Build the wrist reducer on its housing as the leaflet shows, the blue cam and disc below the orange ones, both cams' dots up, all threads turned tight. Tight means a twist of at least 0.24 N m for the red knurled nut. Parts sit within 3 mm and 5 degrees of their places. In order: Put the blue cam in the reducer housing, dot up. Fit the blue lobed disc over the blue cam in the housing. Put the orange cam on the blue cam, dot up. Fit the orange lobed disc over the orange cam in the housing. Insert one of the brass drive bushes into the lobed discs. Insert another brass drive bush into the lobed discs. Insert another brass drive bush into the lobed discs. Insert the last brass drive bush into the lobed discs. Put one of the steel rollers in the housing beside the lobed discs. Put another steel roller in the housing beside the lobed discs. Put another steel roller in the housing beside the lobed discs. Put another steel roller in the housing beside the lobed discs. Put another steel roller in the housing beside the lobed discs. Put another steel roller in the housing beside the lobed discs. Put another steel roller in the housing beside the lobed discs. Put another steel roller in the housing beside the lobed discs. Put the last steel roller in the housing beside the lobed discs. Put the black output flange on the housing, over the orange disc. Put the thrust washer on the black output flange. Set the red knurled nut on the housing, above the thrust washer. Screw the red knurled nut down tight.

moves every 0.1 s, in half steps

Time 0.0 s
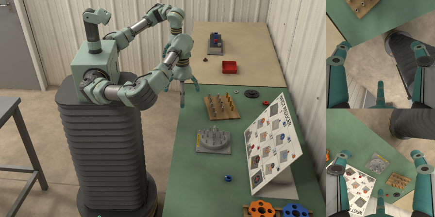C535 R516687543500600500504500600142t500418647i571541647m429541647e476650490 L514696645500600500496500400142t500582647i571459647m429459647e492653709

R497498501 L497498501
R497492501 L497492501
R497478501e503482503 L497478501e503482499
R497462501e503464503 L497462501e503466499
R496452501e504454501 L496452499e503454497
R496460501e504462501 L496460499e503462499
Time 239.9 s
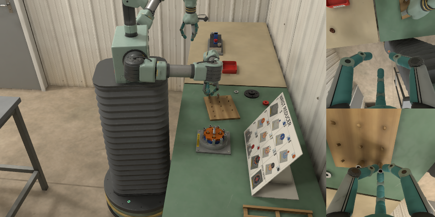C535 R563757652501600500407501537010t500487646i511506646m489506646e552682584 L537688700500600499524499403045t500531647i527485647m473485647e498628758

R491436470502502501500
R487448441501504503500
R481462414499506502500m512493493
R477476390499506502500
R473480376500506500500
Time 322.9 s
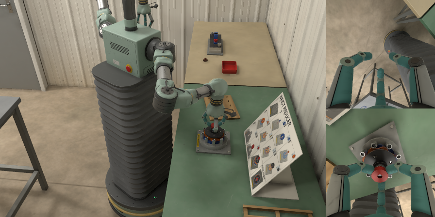C535 R557746555500600500410500457031t500476632i519510632m481514632e497677520 L468688748500600500586500450045t500531647i527485647m473485647e399626763

hold
hold
hold
R497498501500500500500
hold
hold
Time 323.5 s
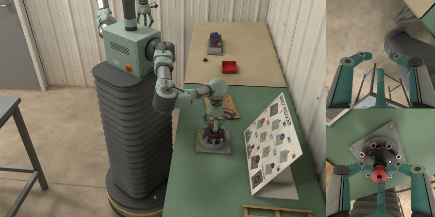C535 R557746555500600501409500458031t500475632i519510632m480513632e497677520 L468688749500600500586500450045t500531647i527485647m473485647e399626763

R497496501
R497498501500500500500
Ri491498496m505492496
hold
hold
R498496506500496500500t500504498i494499497m504495497
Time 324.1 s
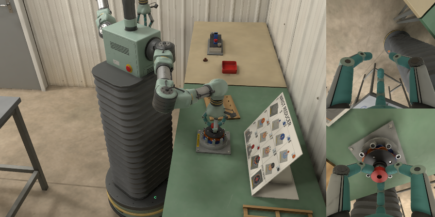C535 R557746555500600501409500459031t500475632i518510632m479512632e497677520 L468688749500600500586500450045t500531647i527485647m473485647e399626763

R498496508498492499500t500501499i498499499m502498499
R497496510t500499500i501500500m500501500
R498496508498486499500t500498500i501501500m498501500
R498496506500454500500t500497500i502501500m497501500
R499496504500414500500t500496500i502501499m496502500e511462497
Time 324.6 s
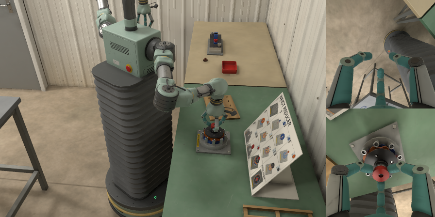C535 R557746556500600500417500445038t500473632i523513633m478514632e498675520 L468688749500600500586500450045t500531647i527485647m473485647e399626763

R499498502500384500500i504502499m497501500
R497498501501376498500i504503499m497501500e516450503
R498498499500374500500i504503500m498500500
R498498499502374501500i501501501e518452504
R499496497500374500500
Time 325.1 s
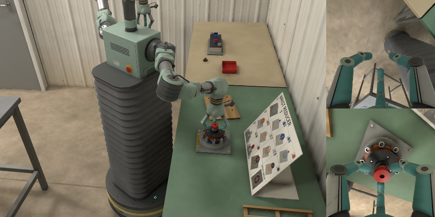C535 R557746557499600500494500400045t500470632i527515632m474515632e502664520 L467688749500600500586500449045t500531647i527485647m473485647e398627763

R499496497503374499500e515454505
R498498499501374498500
R498498499500374500500e522454509
R498498499500374500500
R498498499500374500500e522460511
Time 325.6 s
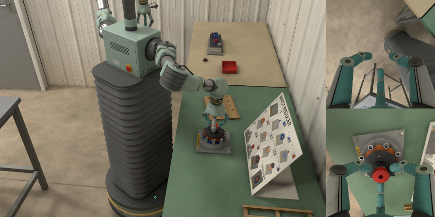C535 R557746557500600500577500436045t500470632i526515633m474515632e506653522 L467688749500600500586500450045t500531647i527485647m473485647e399626763

R498496499502374501500
R498498499500380500500t500505500i496498500m503498500e524464512
R498498499500416500500t500506500m504498500
Ri496497500m504498500
Rt500503500i496497500m504498500
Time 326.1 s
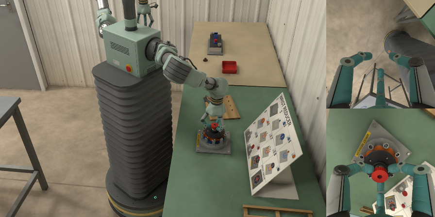C535 R557746557500600500600500496036t500475632i522513633m477513633e510646524 L468688749500600500586500450045t500531647i527485647m473485647e399626763

Rt500498500i496498500m499500500
R498498499500502500500i495498500m499500500
R498498499500510500500i495498500
R498498499500544500500i499500499m501500499
R498498499500584500500t500503499i497498498m505498498e481528488
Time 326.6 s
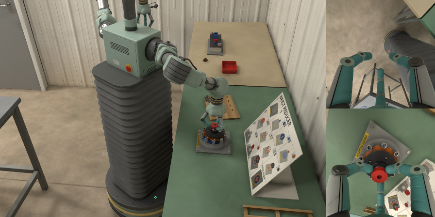C535 R557746557500600500599500483035t500473632i519511633m476514633e510647524 L468688749500600500586500450045t500531647i527485647m473485647e399626763

R497498497500614500500t500506498i494497496m508496496
R496498499500624500500t500506497i492496495m509494495e473546485
R494498498500626500500
R494498500500626500500t500504498m506494496e476550490
R494496500500626500500t500503499
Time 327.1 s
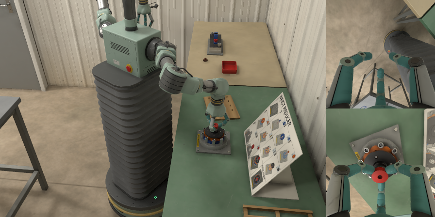C535 R557746556500600500554500416030t500477631i518509632m479514632e505656521 L468688749500600500586500450045t500531647i527485647m473485647e399626763

R493496502500626500500e479554493
R493496502500626500500
R492498504500626500500e479552493
R492496504500626500500e482554496
R492496504500626500500
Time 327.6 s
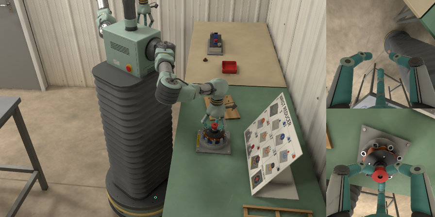C535 R557746556500600500456500410031t500477631i519510632m480514632e500667520 L468687748500600500586500450045t500531647i527485647m473485647e399626763

R492498506500626500500e485560501
R494496506499620502500e491556501
R494496506499584502500i491498496m505494497
R496498507500544500500
hold
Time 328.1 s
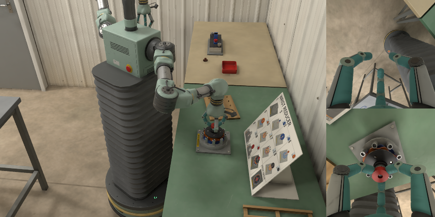C535 R557746556500600500410500456031t500476631i520509632m480514631e498677520 L468688748500600500586500450045t500531647i527485647m473485647e399626763

hold
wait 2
R497496501500500500500
hold
hold
Ri490498495
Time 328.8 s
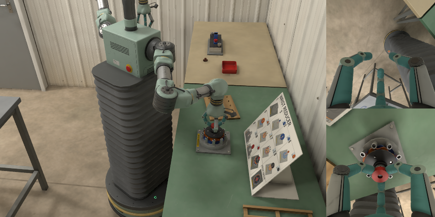C535 R557746556500600500409500458031t500476631i519510632m480514632e497677520 L467688749500600500586500450045t500531647i527485647m473485647e399626763

R498498499500500500500
hold
hold
R497496501
hold
R498498499500500500500
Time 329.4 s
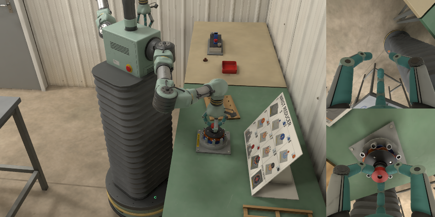C535 R557746555500600500409500458030t500476631i518510632m479513632e497677520 L468688749500600500586500450045t500531647i527485647m473485647e399626763

hold
hold
hold
R496498505500496500500t500502499i495498497m504497498
R495496509500494500500t500501500i499500500m501499500
R495496509500494500500t500499500i501501500m499501500
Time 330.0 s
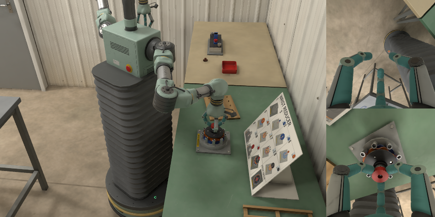C535 R557746556500600500410500457032t500476631i520511632m479513632e497677520 L468688749500600500586500450045t500531647i527485647m473485647e399626763

R496496507500488500500t500497500i501501500m497501500
R496498505500456500500t500496500i501501499m496502500
R496498505500416500500t500496500i501501499e513462498
R497498503500386500500i501501499m499501500
R497498501501374498500e515448500
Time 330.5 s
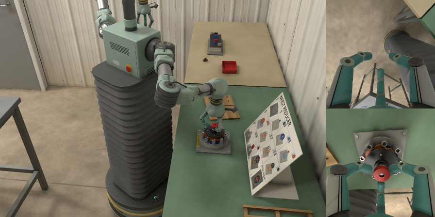C535 R557746557499600500441500419041t500471631i524515632m475515632e499671520 L467688749500600500586500450045t500531647i527485647m473485647e399626763

R498498499500374500500i500498499e515446500
R498498499500374500500
R499500497500374500500i499498499e518450504
R498496499501374498500
R498496499501374498500e518454508
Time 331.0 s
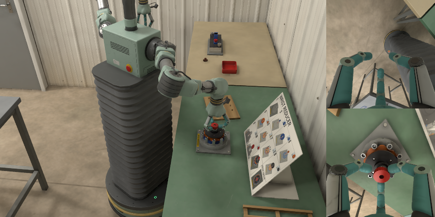C535 R557746557500600500531500405041t500471631i523513631m475515632e503660521 L468688749500600500586500450045t500531647i527485647m473485647e399626763

R498498499500374500500i502501500
R498498499500374500500i502502501m499500501e522458509
R498496499500374500500t500499501i502502501
R498496499502374501500e522460511
R498498499500380500500t500505501i497498501m503497500
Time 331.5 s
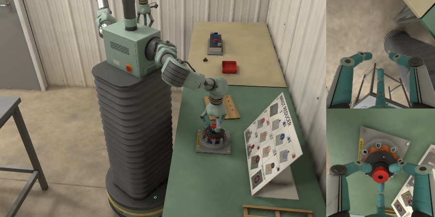C535 R557746557500600500595500469043t500470632i525514632m475515633e508649523 L468688749500600500586500450045t500531647i527485647m473485647e399626763

R498498499500416500500m504497500
R498498499t500505500i496498500m504497500
Rt500504500i495498500m500500499
Ri495498500m500500499
R498498499500502500500t500498500i496497500
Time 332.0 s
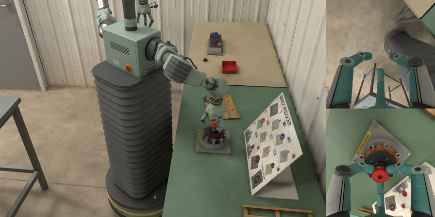C535 R557746557500600500600500496033t500477633i519511633m476513633e511646524 L467688749500600500586500450045t500531647i527485647m473485647e399626763

R500498500500510500500t500499500i500499500
R500498500500544500500t500502498i497498497m504498498e488520492
R498498499500584500500t500505498i494497496m507497497
R496498499500614500500t500504498i495498497m506497497e471542485
R496496499500624500500m506496497
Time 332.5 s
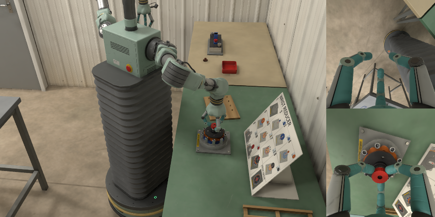C535 R557747557500600500591500458031t500477632i518510632m478514632e508650523 L468688749500600500586500450045t500531647i527485647m473485647e399626763

R496496499500626500500m505495497e475546488
R494498498500626500500t500503498i494497497m506494497
R494498500500626500500t500504498i493497496m506493496e474548490
R494496500500626500500i492497496m507493496
R493496502500626500500e477552493
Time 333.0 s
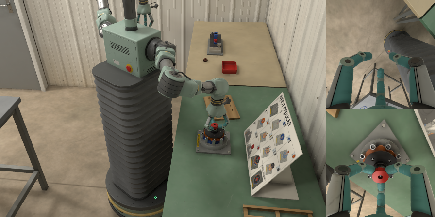C535 R557747556500600500511500401031t500477632i518510632m478514632e503660521 L468688749500600500586500450045t500531647i527485647m473485647e399626763

R491496501500626500500t500504498
R491496503500626500500e478560495
R490498505499626502500m506493496e482556496
R492496506499626502500e489560501
R492498506499620502500e491554501
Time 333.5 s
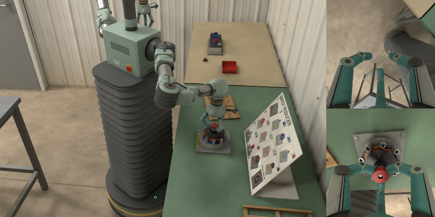C535 R557747556500600500426500433031t500477632i519510632m479514632e499672520 L468688748500600500586500450045t500531647i527485647m473485647e398626763

R494496506500586500500
hold
hold
hold
hold
R497496501500500500500
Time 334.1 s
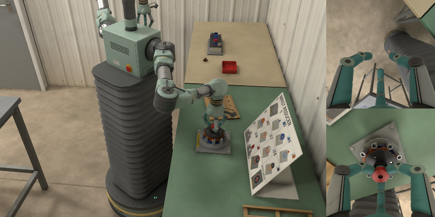C535 R557747556500600500410500457031t500477632i519510632m479513632e498676520 L468688748500600500586500450045t500531647i527485647m473485647e399626763

hold
Ri490498495m504493496
hold
R497498501500500500500
hold
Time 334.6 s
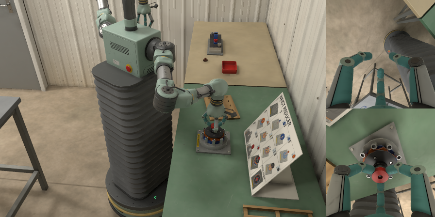C535 R557747555500600500409500458031t500477632i518511632m478513632e497677520 L468688749500600500586500450045t500531647i527485647m473485647e399626763

R497496501
hold
hold
R496496507500496500500t500502499i496498498m503497498
R493496510500494500500t500500499i500499500m501500500
Rt500498500i501501500m499501500
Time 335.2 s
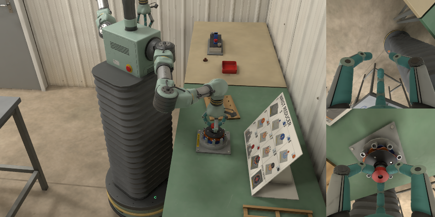C535 R557747556500600500410500457033t500476632i520511633m478513632e497676520 L468688749500600500586500450045t500531647i527485647m473485647e399626763

R493496508500488500500t500497500i501501500m497501500
R496498507500454500500t500496500i501502499m496502500
R494498504500414500500t500496500i503503499m496502500e513464500
R496498501500384500500i503503499m499501500
R498498499500376500500t500498501i504501500e518450502
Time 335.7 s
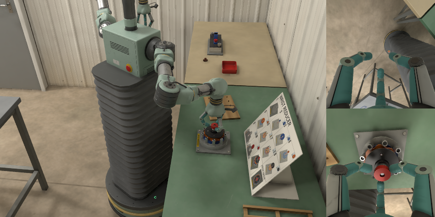C535 R556746557500600500441500419043t500471632i525516632m474515632e499671520 L467688749500600500586500450045t500531647i527485647m473485647e399626763

R498498499500374500500m500500501
R500498500500374500500i501500500e518450502
R498496499500374500500i499500500
R499496497500374500500e521450507
R499498497500374500500
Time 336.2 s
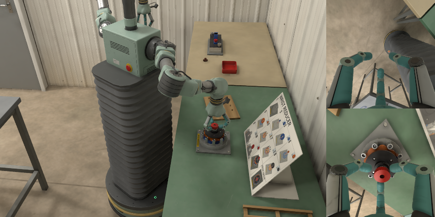C535 R557746557500600500522500402045t500470633i526516632m474515633e504659521 L468688749500600500586500450045t500531647i527485647m473485647e399625763

R498498499502374501500e520456509
R498496499502374501500
R498498499502374501500e520458509
R498498499500374500500
R497498501501380498500t500505500i497498501m504498500
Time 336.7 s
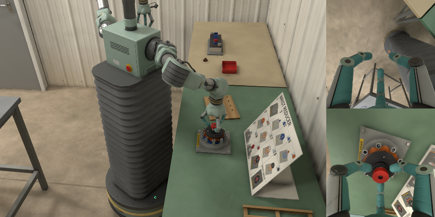C535 R557747557499600500595501469044t500470633i526515632m474515633e509650523 L468688749500600500586500450045t500531647i527485647m473485647e399626763

R497498501501416498500t500506500m505497500e516472509
R498498499t500505500i496497500
Rt500504500i495497500m500500499
R498498499500500500500t500500499i495497500m500501499
Rt500498500i495497500
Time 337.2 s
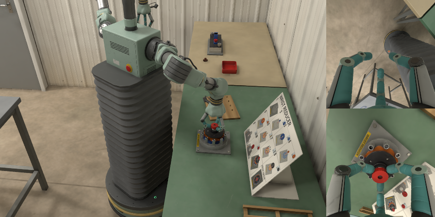C535 R557747557500600500600500496034t500476633i519511633m475514633e510646524 L467688749500600500586500450045t500531647i527485647m473485647e399626763

R498498499500510500500i495497500
R498496499500546500500t500499500i499499499
R496496499500588500500t500504498i494497496m507496497e480530489
R497498497500618500500t500509495i489494492m512493493
R496498499500630500500t500511494i485492489m516490490e471550485
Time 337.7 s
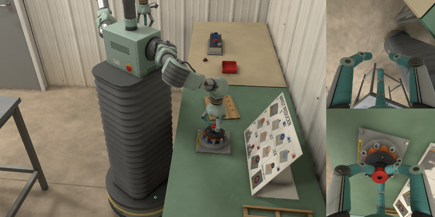C535 R557747557500600500586500448030t500478631i517508632m478515632e508650523 L468688749500600500586500450045t500531647i527485647m473485647e399626763

R494498498500632500500
R492496499500634500500t500508496i485494490e474552490
R492496499500634500500m513489492e477552493
R491496501499634502500e474554490
R489496503499632502500e479554493
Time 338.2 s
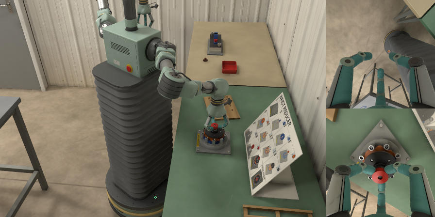C535 R558747556500600500504500400029t500479631i518508632m479515632e503661521 L468688749500600500586500450045t500531647i527485647m473485647e398626763

R489496503500632500500e478556495
R488496505500632500500e478558495
R487496506500628500500e480554498
R489496507499604502500e490544499
R489496509499576502500i483496490m511489492e494536500
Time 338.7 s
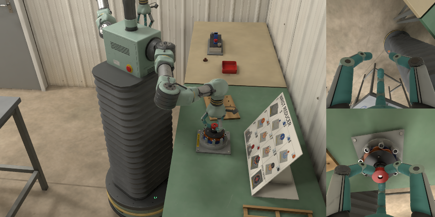C535 R557747556500600500424500435029t500478631i519507632m480515631e499672520 L468688748500600500586500449045t500531647i527485647m473485647e398626763

R491496510499556502500e496524499
R491496510500544500500e496520501
R491496510500530500500
hold
hold
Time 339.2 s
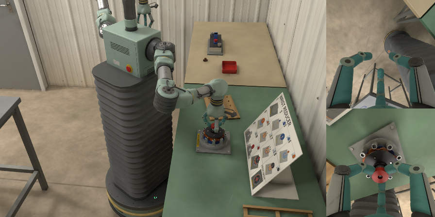C535 R557747555500600500410500456029t500478631i519507632m480515631e498676520 L468688748500600500586500449045t500531647i527485647m473485647e398626763

Ri482497490m510488493
hold
R497496501500500500500
hold
R497496503
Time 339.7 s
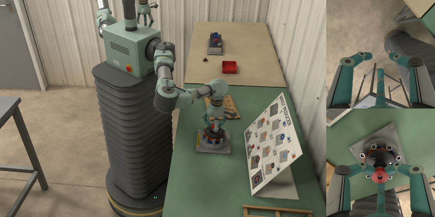C535 R557747555500600500410500457029t500478631i517509632m478514632e498676520 L467688749500600500586500450045t500531647i527485647m473485647e398626763

hold
R498498499500500500500
hold
Rm512489491
hold
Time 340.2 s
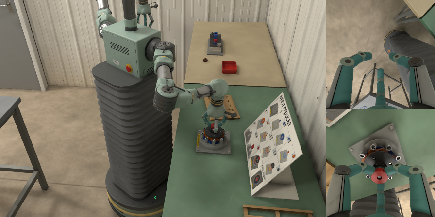C535 R557747555500600500410500457029t500478631i516509632m477513632e498676520 L468688749500600500586500450045t500531647i527485647m473485647e399626763

R498498499500500500500
hold
Rm515490491
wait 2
R493496508500498500500t500504498i492497495m509495495
R491496516500496500500t500501500i499500500m501499500
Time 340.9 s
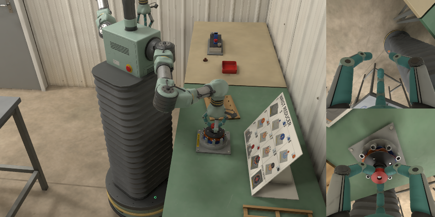C535 R557747555500600500410500457029t500478631i516509632m477513632e498676520 L468688749500600500586500450045t500531647i527485647m473485647e399626763

R491496516500494500500t500499500i501500500m499500500
R489496513500488500500t500497500i500501499m497501500
R491496510500456500500t500496500i500501499m496501500
R492498506500418500500t500495500i503504499m496502502e509464499
R494498504500386500500i504504498m499501500e516454501
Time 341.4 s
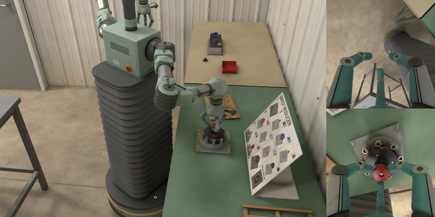C535 R557747557500600500421500439041t500473631i523513633m473515633e499673520 L467688749500600500586500450045t500531647i527485647m473485647e399626763

R496498501500376500500t500497501i504503499
R498498499500374500500e516444501
R499498497500374500500e518448504
R499498497502374501500i499499500
R499498497502374501500e521452507
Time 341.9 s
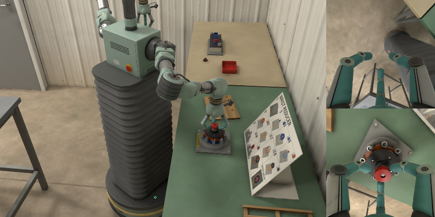C535 R556747557500600500503500400045t500470632i527516632m474515632e503661520 L468688749500600500586500450045t500531647i527485647m473485647e399626763

R498496499500374500500
R498496499501374498500e520454509
R497498501500374500500
R498498499500382500500t500505500i497498500m503498500e524462512
R498498499500416500500t500506500i496498500m504498500
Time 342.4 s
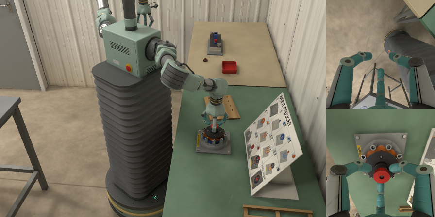C535 R556747557500600500582500443043t500471632i525515632m474515632e508651523 L467688749500600500586500450045t500531647i527485647m473485647e399626763

R498498499t500505500i496498500m504498500
Rt500504500i496498500m499501500
Ri496498501
R497498501500504500500t500502500i496498500
R498498499500508500500t500502500i496497500
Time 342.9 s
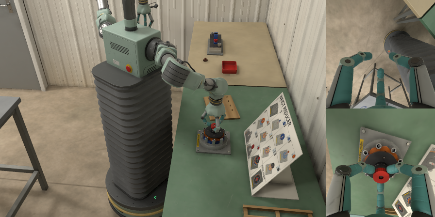C535 R556747557500600500591500459034t500478632i520512633m474515633e508649523 L467688749500600500586500450045t500531647i527485647m473485647e399626763

R498498499500524500500t500503500i500499500
R499498497500542500500i501500500
R497498497500556500500t500500499i496498498m504498499e489522494
R499498497500562500500t500504496i489495494m510494495
R498498499500562500500t500506496i487494492m512493494
